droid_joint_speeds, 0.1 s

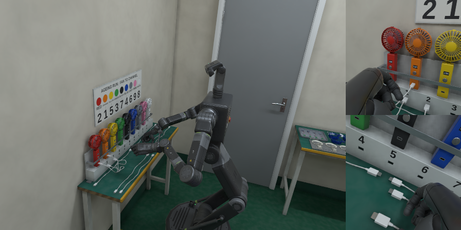R joints 43 32 -69 93 23 -54 72, 500 -78 21, 0 27 -96, 100 -2 0, 12, tips 17 28 106, 17 66 107, 7 44 74, -10 40 66, -21 39 60. L joints -3 48 -28 130 -24 -59 114, 440 247 161, 67 -33 -66, -67 -66 -34, 12, tips 17 -28 106, 17 -66 108, 6 -44 74, -10 -40 66, -21 -39 60. Torso joints 352. Base. Camera -194 1559 1023, 27 -88 -38, -95 -32 7

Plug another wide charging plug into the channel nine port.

[-0.10, -0.08, -0.01, -0.16, -0.12, 0.13, 0.02, 0.87, 0.000, 0.000, 0.000, 0.000, 0.000, 0.000, 0.000, 0.000, 0.000, 0.000, 0.000, 0.000, 0.000, 0.000, 0.000, 0.00, 0.00, 0.00, 0.00, 0.00, 0.00, 0.00, 0.87, 0.000, 0.000, 0.000, 0.000, 0.000, 0.000, 0.000, 0.000, 0.000, 0.000, 0.000, 0.000, 0.000, 0.000, 0.000, 0.000, 0.000, 0.000, 0.00]
